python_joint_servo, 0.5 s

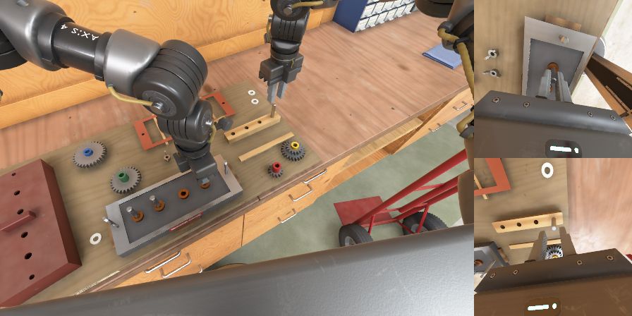R joints 111 18 -124 81 -66 23 -52, 603 -208 129, 0 0 -100, 42 -91 0, 26. L joints 105 3 -106 119 -70 5 -44, 385 33 92, 0 0 -100, -94 -35 0, 11. Torso joints 804. Base. Head -9 57. Camera 118 -11 566, 54 -9 -84, -16 -99 0
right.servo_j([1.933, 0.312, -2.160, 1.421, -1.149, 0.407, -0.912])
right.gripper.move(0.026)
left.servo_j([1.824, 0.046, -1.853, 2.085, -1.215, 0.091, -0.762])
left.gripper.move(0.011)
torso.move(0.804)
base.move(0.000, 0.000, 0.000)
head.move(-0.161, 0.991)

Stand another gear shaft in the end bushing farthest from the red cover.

right.servo_j([1.928, 0.311, -2.163, 1.415, -1.147, 0.407, -0.916])
left.servo_j([1.811, 0.044, -1.861, 2.083, -1.211, 0.078, -0.764])
left.gripper.move(0.000)
torso.move(0.803)
